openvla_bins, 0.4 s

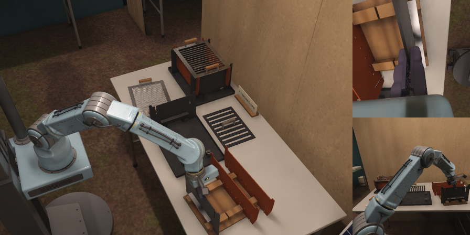R 91 278 1336, 22 85 47, -87 39 -31, 3. Base. Camera 1300, -2 -70 -72

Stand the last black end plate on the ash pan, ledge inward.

128 121 121 128 128 128 0 128 128 128
